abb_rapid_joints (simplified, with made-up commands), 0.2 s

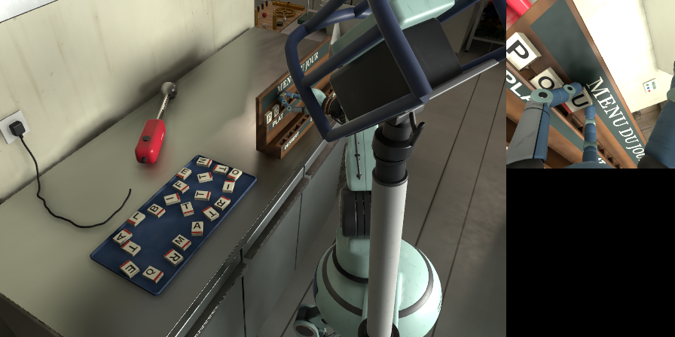R joints 80 44 106 115 85 -90, 297 -544 182, 97 -24 -1, -20 -85 49, 93, tips 0 -24 147, 98 57 127, -23 13 147. Torso joints 268. Base. Camera 24 723 971, 22 -72 -66, -96 -29 -1
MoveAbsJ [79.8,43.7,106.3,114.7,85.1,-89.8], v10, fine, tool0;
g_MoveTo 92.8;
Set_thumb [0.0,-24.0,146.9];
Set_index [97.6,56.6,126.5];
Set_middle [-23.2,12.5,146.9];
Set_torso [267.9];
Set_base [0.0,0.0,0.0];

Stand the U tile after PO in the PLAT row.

MoveAbsJ [79.8,44.7,106.0,114.7,86.3,-94.4], v30, fine, tool0;
g_MoveTo 77.7;
Set_thumb [0.0,-17.5,144.6];
Set_index [97.4,56.2,126.0];
Set_middle [-16.3,4.3,143.7];
